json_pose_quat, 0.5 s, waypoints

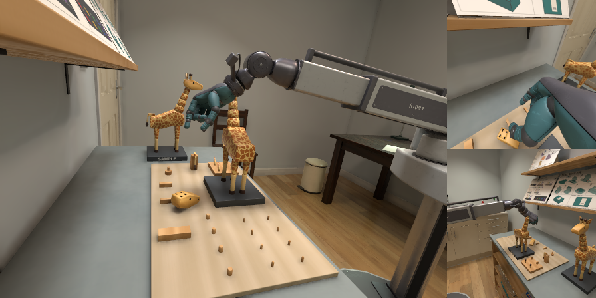R 836 153 235, 22 51 -83, 85 -52 -9, 22, tips 15 19 121, 16 76 123, 6 36 87, -8 31 78, -18 32 70. Camera 732 745 354, 4 -96 -28, -99 -7 10
{"arm": {"position": [0.836, 0.153, 0.235], "rotation": [0.179, -0.841, -0.457, -0.227], "gripper": 0.022, "thumb": [0.015, 0.019, 0.121], "index": [0.016, 0.076, 0.123], "middle": [0.006, 0.036, 0.087], "ring": [-0.008, 0.031, 0.078], "little": [-0.018, 0.032, 0.070]}}

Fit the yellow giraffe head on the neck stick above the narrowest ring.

{"arm": {"position": [0.846, 0.191, 0.074], "rotation": [0.019, -0.878, -0.477, -0.041], "index": [0.015, 0.076, 0.123], "ring": [-0.008, 0.031, 0.077]}}
